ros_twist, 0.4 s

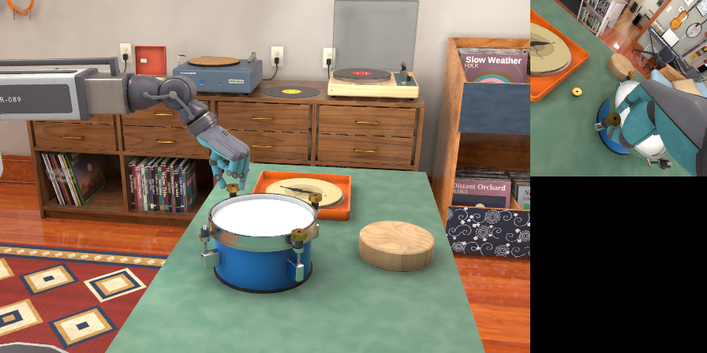R 669 -209 146, 0 1 -100, 89 -46 -1, 9, tips 15 26 122, 15 67 123, 7 33 70, -7 28 65, -17 31 56. Base. Camera 449 -1343 592, 24 91 -35, 97 -25 0

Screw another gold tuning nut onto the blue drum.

twist: {linear: {x: -0.049, y: -0.020, z: 0.002}, angular: {x: 0.00, y: 0.00, z: 0.00}}
gripper: {position: 0.011}
thumb: {thumb_x: -0.001, thumb_y: 0.005, thumb_z: 0.001}
index: {index_x: 0.000, index_y: 0.000, index_z: 0.000}
middle: {middle_x: 0.000, middle_y: 0.000, middle_z: 0.000}
ring: {ring_x: 0.000, ring_y: 0.000, ring_z: 0.000}
little: {little_x: 0.000, little_y: 0.000, little_z: 0.000}
cmd_vel: {linear: {x: 0.000, y: 0.000}, angular: {z: 0.000}}
